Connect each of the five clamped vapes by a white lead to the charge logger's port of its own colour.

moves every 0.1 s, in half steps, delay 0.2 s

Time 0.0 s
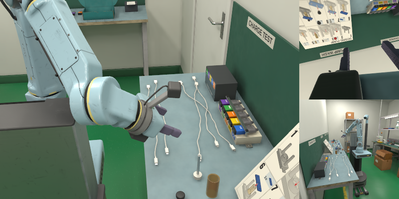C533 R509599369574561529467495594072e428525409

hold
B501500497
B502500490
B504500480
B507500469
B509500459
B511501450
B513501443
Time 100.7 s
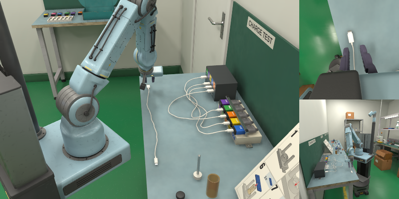C533 R486670554497588547600500506025e486554488

hold
R500500500
hold
hold
hold
R500512506
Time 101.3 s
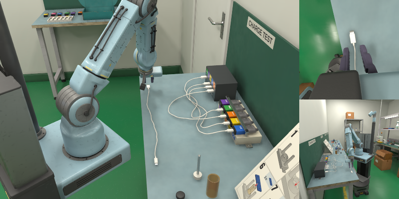C533 R486670554497589546600500506025e486554489

R499524513
R499538521500502500500
R500544523
R499538519
R501524512
hold
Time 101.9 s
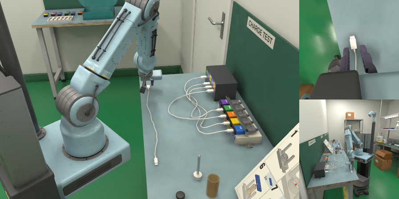C533 R485679559497589546600500506025e489562496

hold
R500500500500500500475
hold
hold
hold
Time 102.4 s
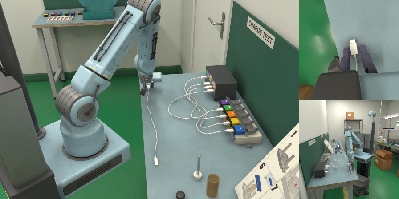C533 R486681560497589546600500506019e489563497

hold
hold
hold
hold
R502488499
R504472499500504500500
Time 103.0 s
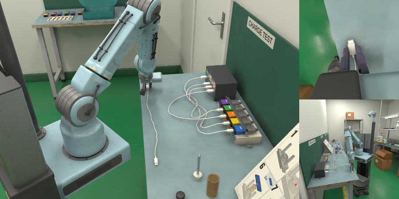C533 R486681560497589546600500506015e489563497

R514460498502516499500
R522454498502526499500
R529450499500532500500
R532452498500536500500
R539460498500538500500
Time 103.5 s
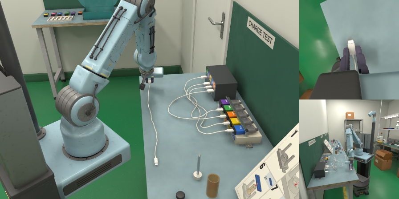C533 R490670560505589546599500489015e481555494

R547470498500538500500
R556478500500536500500
R562482499500536500500
R570488498500538500500
R574494497500538500500
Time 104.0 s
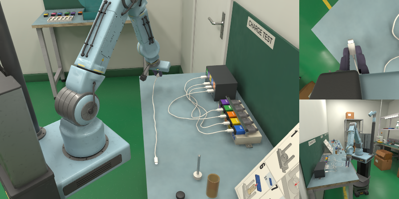C533 R504662559520589542589500455015e470550496

R572500498500536500500
R571500496500538500500
R569500497499538498500
R569500497499538498500e469534556
R569500497500538500500
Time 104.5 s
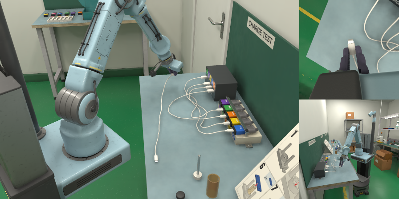C533 R523662558534589532568500427015e465555506

R570502498500538500500
R569506497500536500500
R565510498500536500500
R561518497500538500500
R555524496499538498500
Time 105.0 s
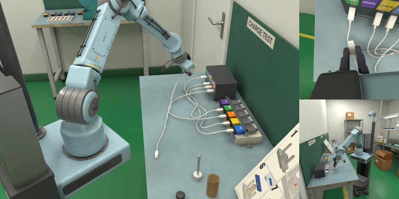C533 R543663558543589517536500407015e461568520

R546528494499536498500
R536530495500530500500
R524526498500522500500
R514518498500514500500
R504508499500508500500
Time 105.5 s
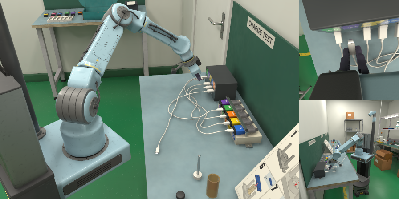C533 R553670557546589504510500401015e461585531

hold
hold
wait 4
R510500499
R518500499
R522502498
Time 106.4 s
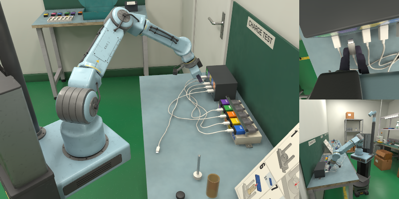C533 R554671557546589503507500400015e462587532

R518502499
R517500502
R519502501
R521502501
R525502502
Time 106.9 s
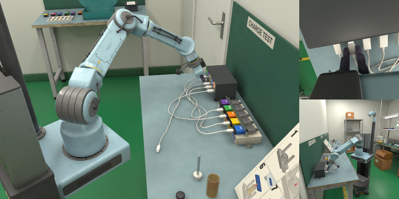C533 R558671557546589502506500400015e465589531

hold
hold
R508502500
R502502500
R498502501
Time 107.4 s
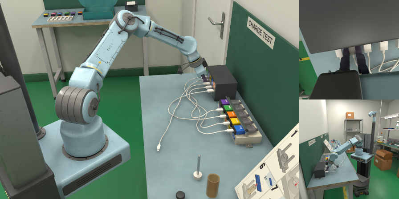C533 R559671557545589502506500400015e466590531

R496502499
hold
hold
R500500500500500500500
hold
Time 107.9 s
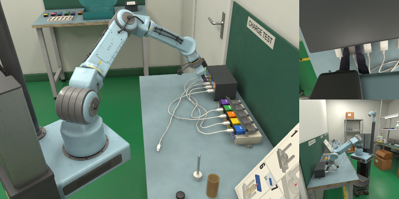C533 R559671557547588503506500400015e466589531

hold
hold
R498500501500500500510
R498500501500500500506
hold
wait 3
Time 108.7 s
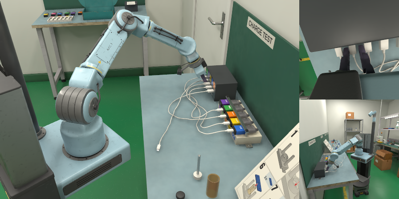C533 R559671557547588503507500400021e465589531

hold
hold
R502500499501500502500
hold
R501500498
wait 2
R491488498
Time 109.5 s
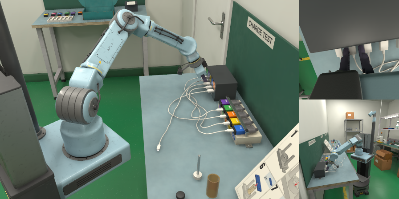C533 R559671557546589503507500400021e466589531

R482478492500502500500
R472472480500510500500
R468472463500520500500
R460472450500530500500
R455472437501536502500
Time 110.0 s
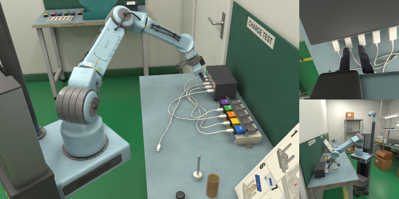C533 R553665551546589499496500400021e460584531

R453474431501538502500
R455478429501540502500
R455484429500540500500
R456488425500538500500
R459494422501538502500e466500505
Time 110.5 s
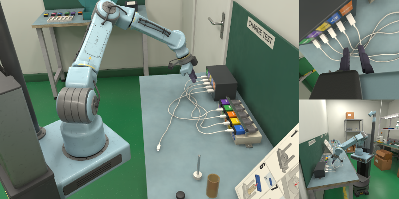C533 R542659534543589485465501406021e447578531

R460498417501540502500
R460504417501540502500
R460504417501538502500
R463506419501538502500
R461506421499538502500
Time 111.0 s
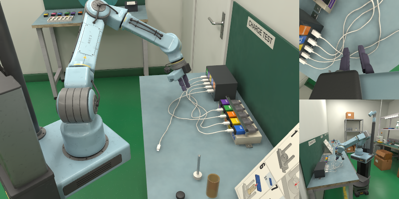C533 R530659510533590471431502427021e440577531

R462506419498540501500
R463504421500538500500
R461504419501538502500
R461504419501538502500
R461506421501538502500e517506502
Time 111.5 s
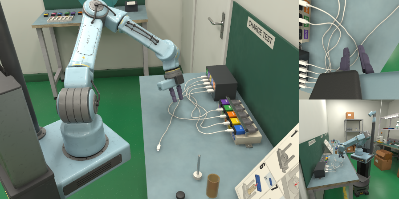C533 R520660488520590461410501457021e439578531

R462508423501538502500
R463510421500538500500
R464514423500538500500
R462518425501538502500
R465524427501538502500
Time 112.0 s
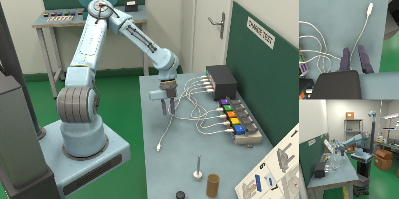C533 R510663467505590457400501491021e446579531

R468526434501536502500
R473526443500532500500
R479520460500522500500
R487514474500512500500
R495506489500506500500
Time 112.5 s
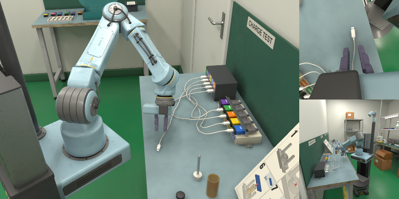C533 R502669452492591458402500519021e461582530

hold
hold
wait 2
R498512494
R497526488501502502500e525520502
R497538482
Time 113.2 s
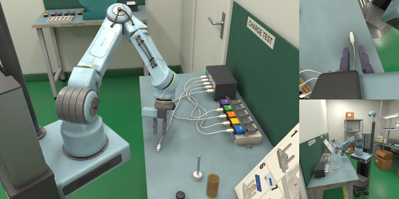C533 R502670451492591458402500520021e463583529

R497546480500502500500
R498538484
R497522490
R498510494
hold
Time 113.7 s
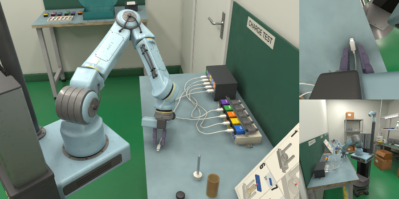C533 R501680447491590458402500522021e472590529

hold
R501500502500500500479
hold
R500500500
hold
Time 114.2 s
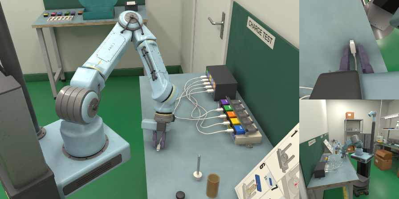C533 R501680446491590458402500522012e473590529

hold
hold
hold
hold
R501486502500498500500
R503474505500496500500
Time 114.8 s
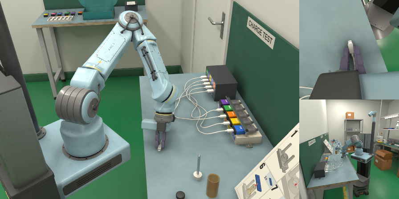C533 R501680446491590459402500522011e473590529

R509464512500486500500
R516460521500474500500
R519456526500466500500
R522456529500462500500
R524460531500462500500
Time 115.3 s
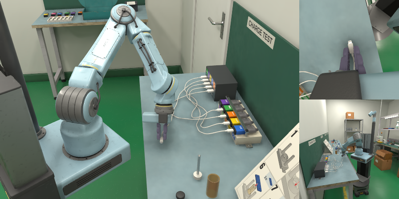C533 R504671451498591458400500504011e463581528

R527468532500464500500
R534474535499464498500
R541478539499462498500
R545484540500462500500
R550492543500462500500
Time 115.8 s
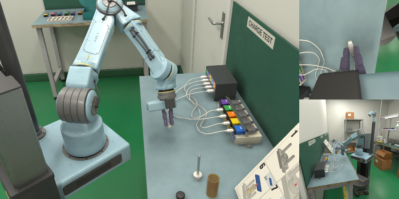C533 R513662460513591460405500469011e453571525

R551496545500462500500e502488491
R553498544500462500500
R553500544500464500500
R552500542500464500500
R550498543501462498500
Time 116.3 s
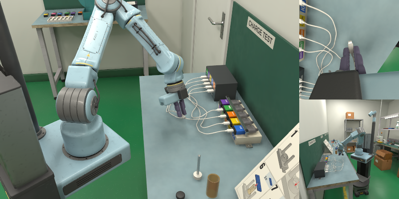C533 R527661472526591466421499438011e455567522

R550498543501462498500
R550498543500462500500
R548500543500464500500
R549502545500462500500
R548504543500462500500
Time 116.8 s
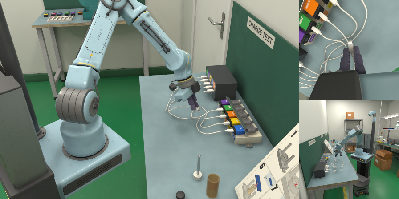C533 R541661485537591479451500413011e462562515

R546510544500462500500
R542514543500464500500
R540520541502464499500
R535524540502462499500e550496462
R530526536500464500500e550502462
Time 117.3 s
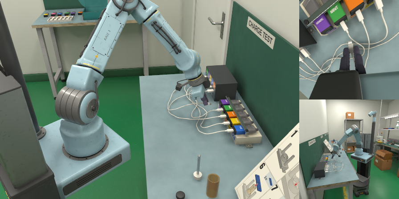C533 R553665497541591493484500401011e473559507

R523528533500468500500e548504463
R518522522500476500500e540502469
R510514514500486500500e527502478
R504508507500494500500e513500488
Re503500497
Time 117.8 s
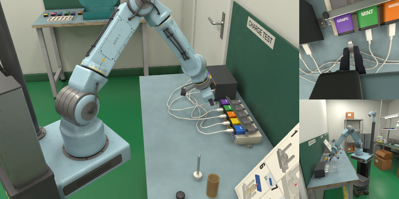C533 R558671503542591502506500400011e484560499

hold
hold
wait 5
R498502501
hold
hold
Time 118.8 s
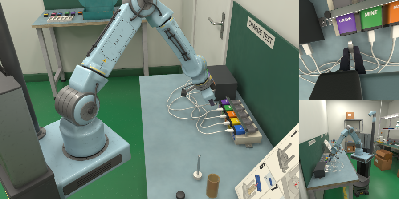C533 R558671503542591503506500400011e485560499

hold
R508500500
R516500500
R518500499
R516500500
R517500502
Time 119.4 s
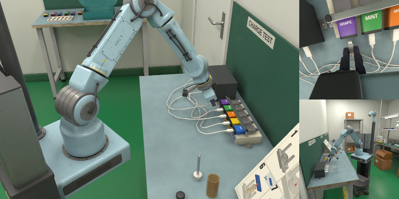C533 R560671503542591502506500400011e486562499

R515500502
R521500503
R525500502501498496500
hold
hold
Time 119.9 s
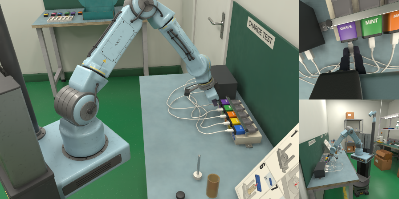C533 R561671503540592502506500400011e486563501

R519500503
R513500503
R509500502
R506500500
hold
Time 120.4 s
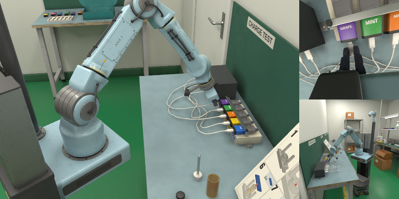C533 R561671503541591503506500400011e486563500

hold
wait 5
R498498501
R490498501502500499500
R481498499
R481498497501500502500
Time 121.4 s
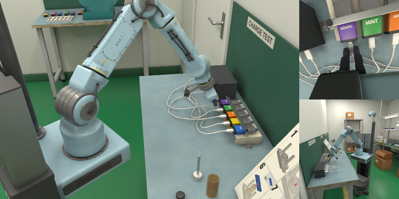C533 R561671503542591503507500400011e486561498

hold
R496500501
hold
hold
hold
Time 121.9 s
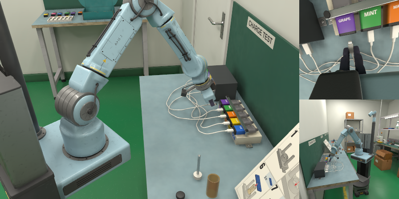C533 R558671503541591503507501400011e485560497

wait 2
R508500500
R516500500
R519500501
R516500500
R517500502
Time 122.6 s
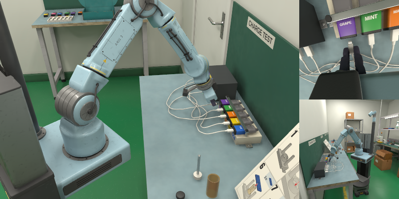C533 R561671503541591503507501400011e486561498

R517502502e504512509
R519502501e504510507
R523502500e509508502
Re510506499
hold
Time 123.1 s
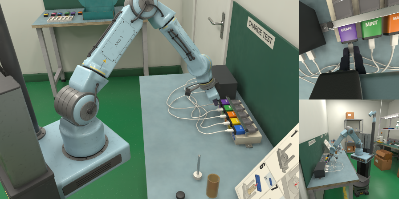C533 R562671503539592503506501400011e487563500

R508502500
R502502500
R498502499
R496502499
hold
